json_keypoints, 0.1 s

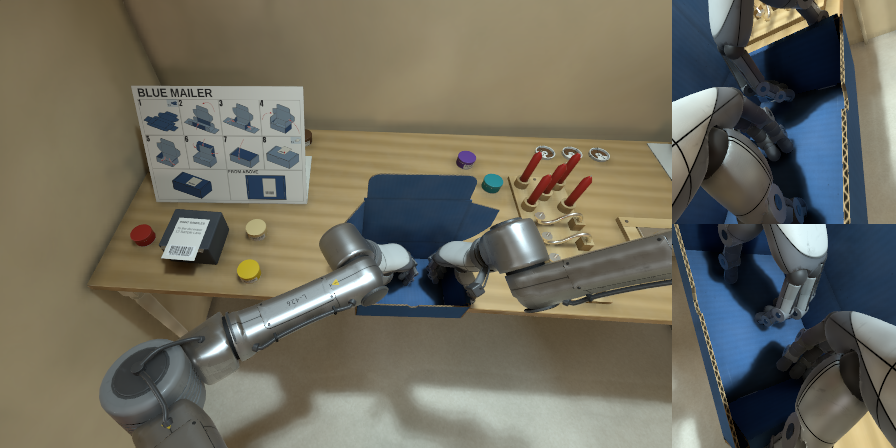R 605 50 44, -17 -21 -96, 73 63 -27, 69, tips 11 6 134, 25 91 135, 6 91 135, -8 96 131. L 615 177 19, -3 -3 -100, -52 85 -1, 48, tips 13 -19 134, 25 -83 135, 7 -83 135, -11 -84 131. Base. Camera 253 273 743, 59 5 -81, 7 -100 -1
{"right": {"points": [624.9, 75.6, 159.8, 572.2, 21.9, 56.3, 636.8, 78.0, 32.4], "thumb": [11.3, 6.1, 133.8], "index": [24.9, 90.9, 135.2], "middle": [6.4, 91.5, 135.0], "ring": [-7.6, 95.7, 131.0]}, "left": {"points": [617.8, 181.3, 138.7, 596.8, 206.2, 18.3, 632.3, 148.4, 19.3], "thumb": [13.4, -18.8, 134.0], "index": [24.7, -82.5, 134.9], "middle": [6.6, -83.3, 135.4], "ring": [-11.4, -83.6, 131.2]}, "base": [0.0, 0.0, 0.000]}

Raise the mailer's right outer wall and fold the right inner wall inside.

{"right": {"points": [631.9, 68.4, 159.3, 579.0, 28.2, 52.6, 642.3, 63.4, 34.2], "thumb": [13.3, 17.1, 133.8], "middle": [6.4, 90.8, 135.3], "ring": [-12.4, 90.7, 131.6]}, "left": {"points": [617.1, 183.3, 125.2, 596.8, 205.1, 4.6, 630.3, 150.3, 6.2], "thumb": [14.2, -23.8, 134.2], "index": [25.0, -82.4, 135.0], "middle": [6.6, -83.6, 136.4], "ring": [-11.4, -83.1, 131.1]}, "base": [0.0, 0.1, 0.000]}
